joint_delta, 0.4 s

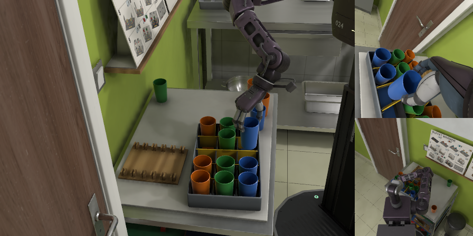R joints 91 14 -117 105 43 -69 105, 492 38 194, 0 0 -100, 100 7 0, 47, tips 13 9 104, 20 69 105, 5 68 105, -8 34 48, -18 34 44. Torso joints 848. Base. Camera 1060 858 934, -31 -75 -58, -90 43 -7

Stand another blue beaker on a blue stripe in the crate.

R490500497494489504502486t501515498i499493499m500491498r500500500l500500500 B500500500
